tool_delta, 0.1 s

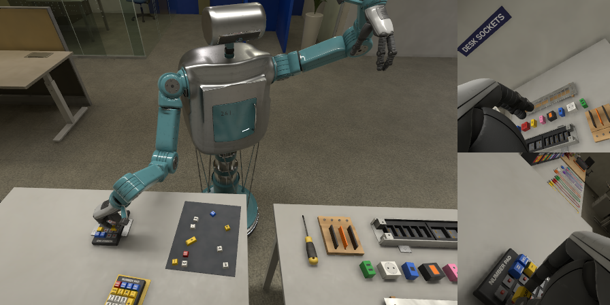R -400 762 446, 0 100 0, -100 0 4, 3, tips 16 34 123, 16 59 125, 7 45 62. L 423 289 735, 0 100 0, -35 0 94, 96, tips 15 12 123, 21 -106 124, 4 -106 125. Base. Camera 819, 0 68 73, 100 0 0

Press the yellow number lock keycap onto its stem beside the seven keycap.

R500500510500500499497t502516495i503484494m500500500 L500500500 B500500500
